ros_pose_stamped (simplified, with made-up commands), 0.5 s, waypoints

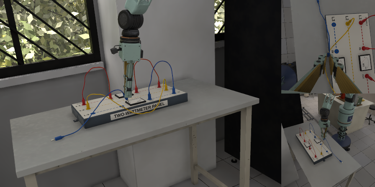R 416 -774 134, 12 -8 -99, -24 -97 5, 11. Camera 895 408 521, -40 -87 -30, -89 44 -9
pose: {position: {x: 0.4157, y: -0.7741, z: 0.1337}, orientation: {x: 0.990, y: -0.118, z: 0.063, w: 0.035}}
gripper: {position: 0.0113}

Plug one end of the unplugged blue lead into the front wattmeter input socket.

pose: {position: {x: 0.4138, y: -0.8149, z: 0.1320}, orientation: {x: 0.955, y: -0.158, z: 0.245, w: 0.046}}
gripper: {position: 0.0000}
